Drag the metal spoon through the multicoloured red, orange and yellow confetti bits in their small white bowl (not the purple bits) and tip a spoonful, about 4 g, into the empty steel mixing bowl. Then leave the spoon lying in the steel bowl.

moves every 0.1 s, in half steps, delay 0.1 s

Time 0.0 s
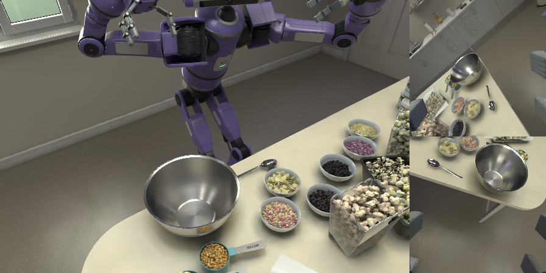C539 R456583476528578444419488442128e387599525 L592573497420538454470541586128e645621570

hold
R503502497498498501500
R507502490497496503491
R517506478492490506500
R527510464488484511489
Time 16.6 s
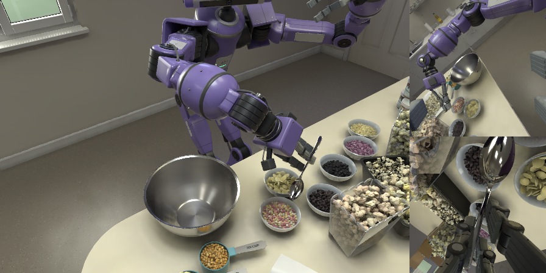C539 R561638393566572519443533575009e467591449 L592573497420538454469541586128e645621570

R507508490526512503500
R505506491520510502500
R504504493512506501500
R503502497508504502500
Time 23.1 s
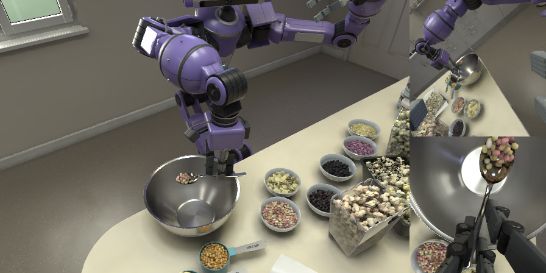C539 R503640386492600499482500598009e459574455 L592573497420538454470541586128e645621570

R496506499501502488500
R490512499502500478500
R486518498503500470500
R486518498504500466500
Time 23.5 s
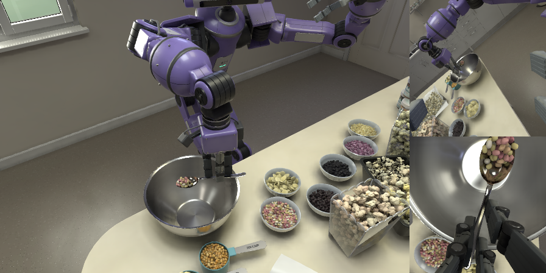C539 R502642386504600500483501599009e454576456 L592573497420538454469541586128e645621570

R488514499504500466500
R492512500504500466500
R496508499504500464500
R496504499504500464500
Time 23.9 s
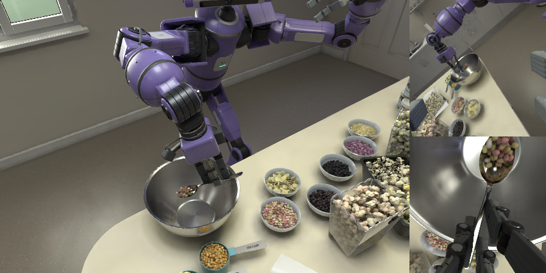C539 R500645385530595503483502599009e443581458 L592573497420538454469541586128e645621570

R494502500506500464500
R494496500506500464500
R496492499504500466500
R496488499504500466500
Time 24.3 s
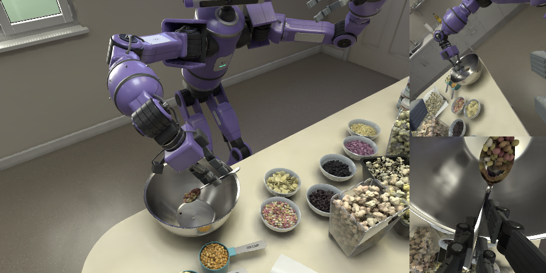C539 R499645385552585507484502599009e435586459 L592573497420538454469541586128e645621570

R494486498504500464500
R492486500504500464500
R490488499504500466500
R490490499504500466500
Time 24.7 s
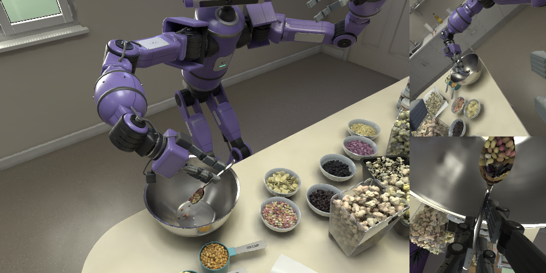C539 R497642385575565510485503599009e431591461 L592573497420538454469541586128e645621570

R490494497503500468500
R492496498503500476500
R496498501503500484500
hold
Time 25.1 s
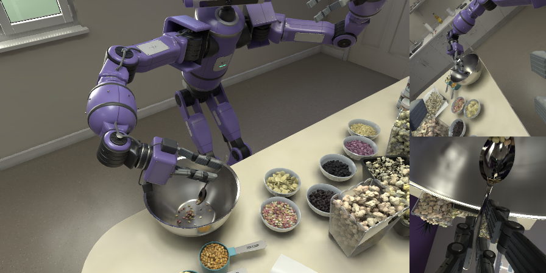C539 R495641385587547511486504599009e430596460 L592573497420538454469541586128e645621570

R500500500
hold
hold
hold
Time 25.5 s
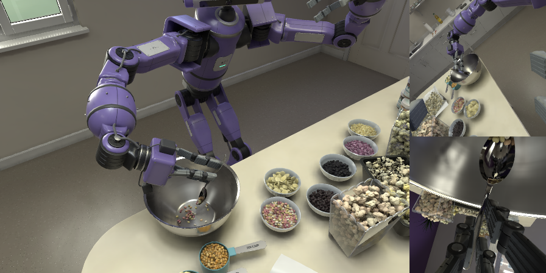C539 R495641385588546511486504599009e430596460 L592573497420538454470541586128e645621570

hold
hold
R500502500499500504500
R500508500499500510500
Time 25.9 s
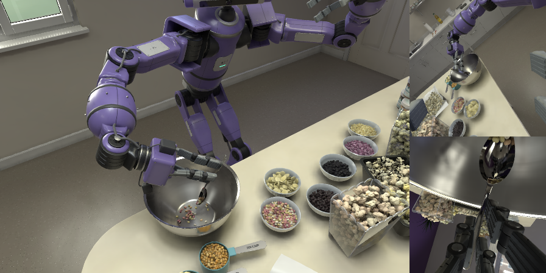C539 R495641385588546511486504599009e430596460 L592573497420538454470541586128e645621570

R499514502498500520500
R502520501496500528500
R500524500497500532500e511478497
R500528500496500534500
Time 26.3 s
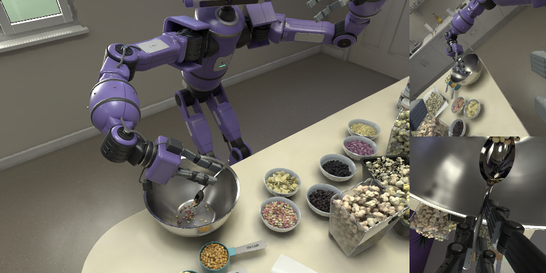C539 R495644385579561510485503599009e430594460 L592573497420538454470541586128e645621570

R498530499496500534500
R496532501496500534500
R494534500497500532500
R496534499495500530500
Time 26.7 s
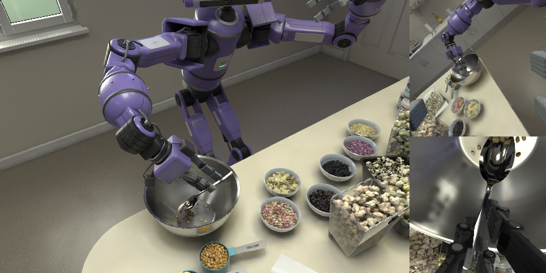C539 R495651385560579508484502599009e432590460 L592573497420538454470541586128e645621570

R496532499497500524500
R496530499497500518500
R496530499497500516500
R496526501498500514500
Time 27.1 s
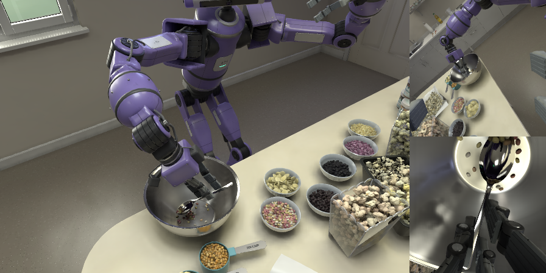C539 R494658385547588506484502599009e435589459 L592573497420538454470541586128e645621570

R498518501499500510500
R498512499500500506500
R498506499
hold
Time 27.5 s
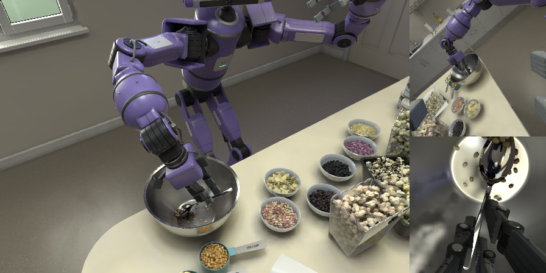C539 R493662385540592505484501599009e437589458 L592573497420538454470541586128e645621570

hold
R500500500500500500521
hold
hold
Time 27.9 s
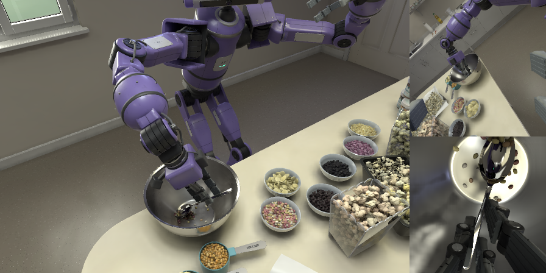C539 R493663385540592505484501599009e437589458 L592573497420538454470541586128e645621570

hold
hold
hold
hold
